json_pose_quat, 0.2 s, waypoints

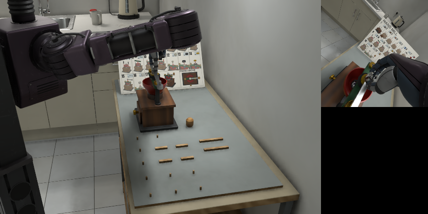R 473 -87 240, -1 -1 -100, 57 82 -1, 20, tips 12 23 104, 20 56 105, 5 55 105, -8 34 54, -17 33 49. Base. Camera -318 -889 656, 63 62 -46, 70 -72 0
{"arm": {"position": [0.473, -0.087, 0.240], "rotation": [0.002, -0.300, -0.954, 0.006], "gripper": 0.020, "thumb": [0.012, 0.023, 0.104], "index": [0.020, 0.056, 0.105], "middle": [0.005, 0.055, 0.105], "ring": [-0.008, 0.034, 0.054], "little": [-0.017, 0.033, 0.049]}, "base": [0.000, 0.000, 0.000]}

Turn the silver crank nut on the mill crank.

{"arm": {"position": [0.474, -0.087, 0.241], "rotation": [0.004, -0.496, -0.868, 0.006], "gripper": 0.005, "thumb": [0.015, 0.039, 0.099], "index": [0.019, 0.047, 0.103], "middle": [0.005, 0.047, 0.102], "ring": [-0.008, 0.034, 0.052], "little": [-0.017, 0.033, 0.047]}}
